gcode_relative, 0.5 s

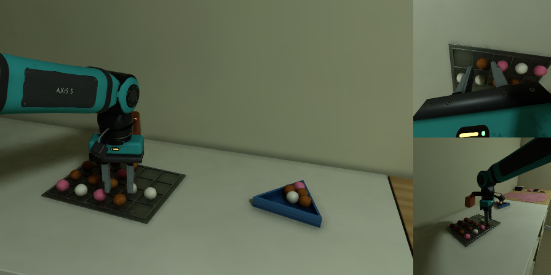R 724 150 57, 0 0 -100, -58 81 0, 39. Camera 166 -444 558, 76 50 -42, 56 -83 5

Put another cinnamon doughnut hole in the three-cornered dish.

G91 G1 X-0.5 Y-0.4 Z-29.2
